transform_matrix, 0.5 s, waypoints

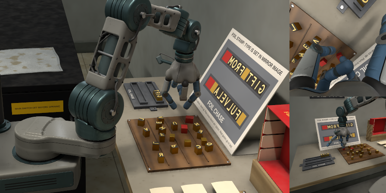R 534 132 58, 0 0 -100, 99 -16 0, 21, tips 0 -20 157, 125 0 137, 0 20 158, 24 0 98. Base. Camera -18 -1222 758, 27 87 -42, 96 -28 5
matrix: 0.164 0.986 0.005 0.534 0.986 -0.164 0.004 0.132 0.005 0.004 -1.000 0.058; gripper: 0.021; thumb: 0.000 -0.020 0.157; index: 0.125 0.000 0.137; middle: 0.000 0.020 0.158; ring: 0.024 0.000 0.098
base: 0.000 0.000 0.000

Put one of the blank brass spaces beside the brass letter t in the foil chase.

matrix: 0.240 0.971 -0.003 0.551 0.971 -0.240 0.001 -0.010 0.000 -0.004 -1.000 0.053; index: 0.126 0.000 0.135; ring: 0.023 0.000 0.098
